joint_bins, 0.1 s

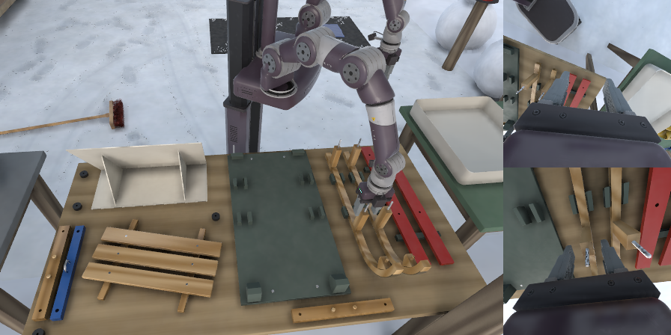R joints 28 54 19 76 0 31 32, 469 -405 127, 0 0 -100, 86 51 0, 50. L joints -10 6 30 111 0 32 -36, 373 136 289, 1 0 -100, 72 69 1, 64. Torso joints 794. Base. Camera 345 -1122 994, -25 62 -74, 91 40 3

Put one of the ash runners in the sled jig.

128 130 129 127 128 126 128 137 128 128 128 128 128 128 128 173 128 128 128 128
